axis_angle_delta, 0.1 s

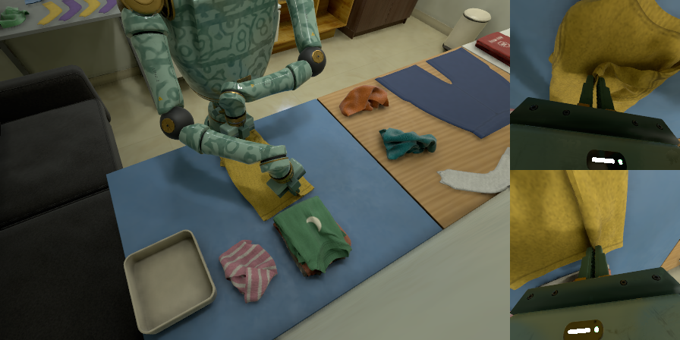R 542 -68 29, 19 37 -91, -9 93 36, 4. L 302 -121 36, 21 -3 -98, -11 99 -6, 8. Base. Camera 787 -421 746, -45 34 -83, 58 81 2

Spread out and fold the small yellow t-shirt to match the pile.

right position: 0.0 -0.3 0.1; rotation: -0.12 -0.99 0.00 0.5; gripper: 1.7
left position: 0.0 -0.1 0.1; rotation: 0.19 0.02 0.98 0.1; gripper: 1.2
base: 0.0 0.0 0.0
